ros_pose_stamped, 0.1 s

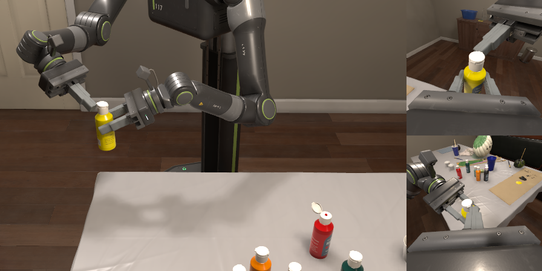R 616 218 1030, -14 85 -50, 99 17 0, 0. L 599 239 978, 81 -47 -34, -50 -87 0, 41. Camera 1137 1095 1575, -61 -58 -54, -70 72 1
right_pose: {position: {x: 0.6162, y: 0.2178, z: 1.0300}, orientation: {x: -0.558, y: -0.662, z: -0.324, w: 0.381}}
right_gripper: {position: 0.0000}
left_pose: {position: {x: 0.5991, y: 0.2386, z: 0.9781}, orientation: {x: 0.792, y: -0.212, z: 0.554, w: 0.147}}
left_gripper: {position: 0.0410}

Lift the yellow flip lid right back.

right_pose: {position: {x: 0.6154, y: 0.2187, z: 1.0359}, orientation: {x: -0.557, y: -0.662, z: -0.324, w: 0.382}}
left_pose: {position: {x: 0.5993, y: 0.2386, z: 0.9778}, orientation: {x: 0.792, y: -0.212, z: 0.553, w: 0.146}}
left_gripper: {position: 0.0316}
